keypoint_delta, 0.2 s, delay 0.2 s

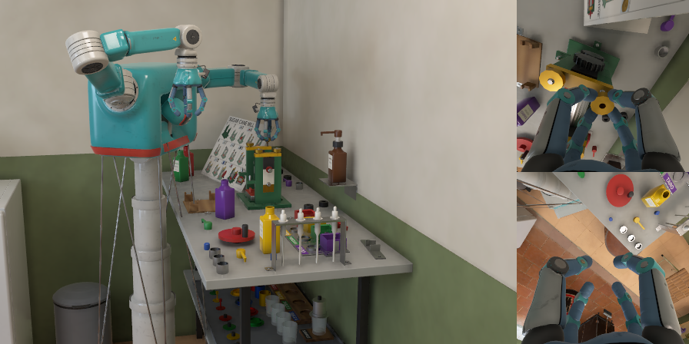R -205 229 1926, -1 100 0, 21 0 -98, 41, tips 0 -27 124, 27 0 123, 0 27 123, -27 0 123. L 37 411 2592, 0 100 1, 19 -1 98, 22, tips 0 17 122, 18 0 121, 0 -18 122, -17 0 122. Base. Camera 646, 0 21 98, 100 0 0

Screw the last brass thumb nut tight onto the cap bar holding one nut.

R500500500499499505501499496t500499500i499500501m500500500r499500500 L499503501497501487502501515t500487493i481501490m501520489r517501491 B500500500
